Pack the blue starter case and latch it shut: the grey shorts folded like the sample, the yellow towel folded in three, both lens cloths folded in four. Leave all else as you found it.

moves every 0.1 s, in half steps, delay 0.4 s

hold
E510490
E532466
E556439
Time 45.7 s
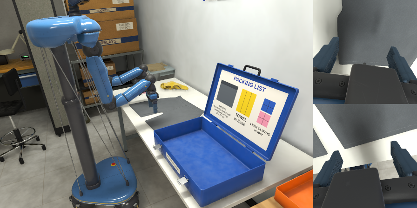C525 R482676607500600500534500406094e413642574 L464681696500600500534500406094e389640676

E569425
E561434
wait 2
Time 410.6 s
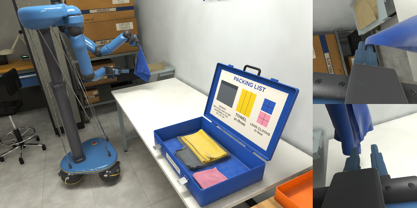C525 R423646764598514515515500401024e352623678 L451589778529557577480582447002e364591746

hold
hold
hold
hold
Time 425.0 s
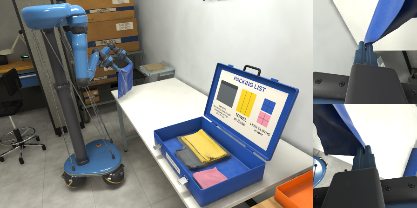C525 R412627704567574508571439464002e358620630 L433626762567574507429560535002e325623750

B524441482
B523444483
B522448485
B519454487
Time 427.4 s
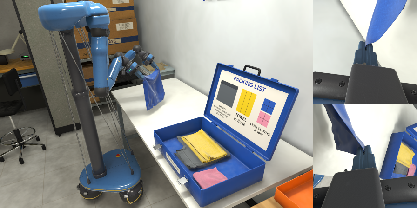C525 R466627644567574499566440455002e402620578 L494626699567574498434560545002e386623702

hold
hold
hold
hold
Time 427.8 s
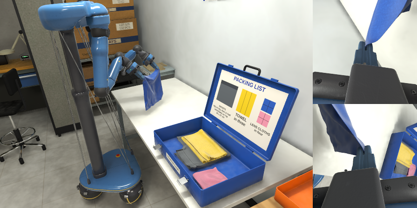C525 R467627644567574499566440455002e402620578 L495626698567574498434560545002e386623702

hold
hold
hold
hold
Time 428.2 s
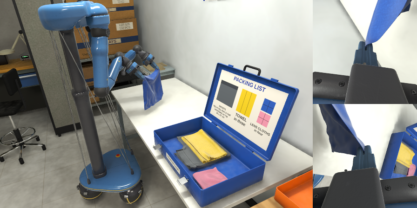C525 R466627644567574499566440455002e402620578 L494626699567574498434560545002e386623702

hold
hold
hold
hold
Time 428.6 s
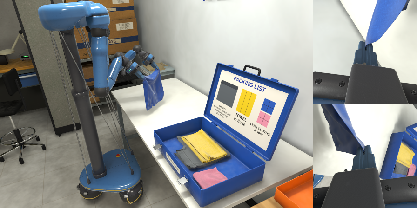C525 R466627644567574499566440455002e402620578 L494626699567574498434560545002e386623702

hold
hold
hold
hold
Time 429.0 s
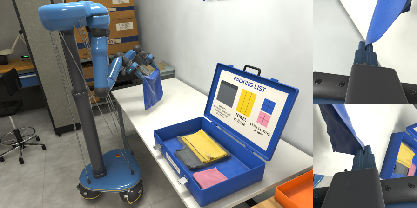C525 R466627644567574499566440455002e402620578 L494626699567574498434560545002e386623702

hold
hold
hold
hold
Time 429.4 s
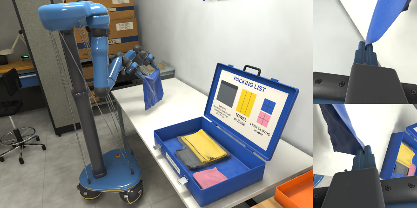C525 R466627644567574499566440455002e402620578 L494626699567574498434560545002e386623702

hold
hold
hold
hold
hold
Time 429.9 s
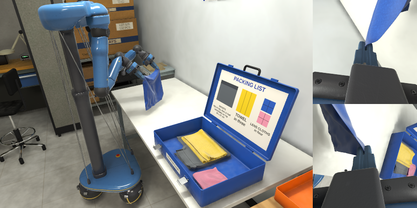C525 R466627644567574499566440455002e402620578 L494626699567574498434560545002e386623702

R498502499 L499502502
R498506499499500502500 L497506501499500502500
R496514500498500506500 L497514503500500506500
R494520500499500508500 L495520507499500508500
R494524500498500510500 L495524509499500508500
R494526498498498512500 L493528508498500510500
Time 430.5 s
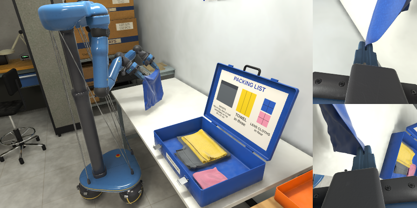C525 R466627644567574499566440455002e402620578 L494627699566575498434560545002e386623702

R492524499498498510500 L493526506498500510500
R492522499499500508500 L496520505499500508500
R496516499500500506500 L496516505500500506500
R498508499499500504500 L497510503
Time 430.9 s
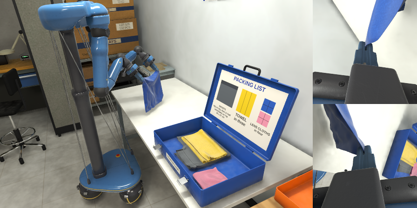C525 R465633644561579498570444456002e401620579 L493633700561579497430556544002e386623702

R497502501499500502500 L497504501499500502500
hold
R500500500
hold
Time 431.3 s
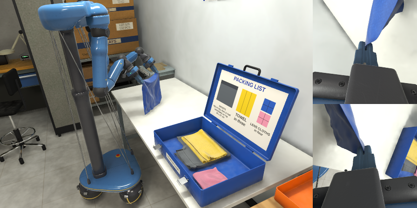C525 R464636643558582497573447456002e400620578 L492636701558582497427553544002e387623702

hold
hold
hold
hold
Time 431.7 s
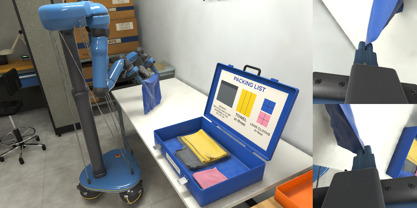C525 R464636644557582497573447456002e400620579 L492636701557582497427553543002e387623702

hold
hold
hold
hold
hold
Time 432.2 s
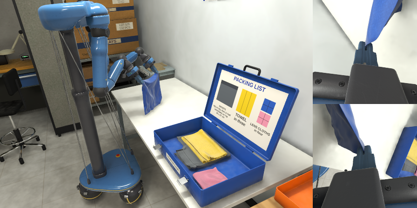C525 R464636644557582497573447456002e400620578 L492636701557582497427553544002e387623702

R501502498499500502500 L503502499
R504508495499500504500 L506508500500500504500
R509514493500500506500 L513514499499500508500
R514520490500500511500 L518518498498500510500
R519522488500500511500 L523522496500500511500
R523522485499500508500 L524524492501500509500
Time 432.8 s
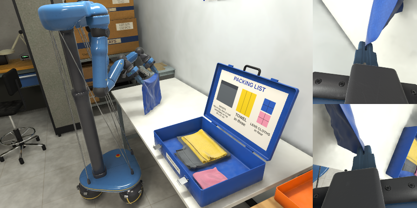C525 R464637643557582497573448457002e400620579 L492637701557582497427553544002e387623702

R525522484499500508500 L526522486499500508500
R529522485499500508500 L527520484499500508500
R528520487499500508500 L528520483500500506500
R528520487500500506500 L530520483500500506500
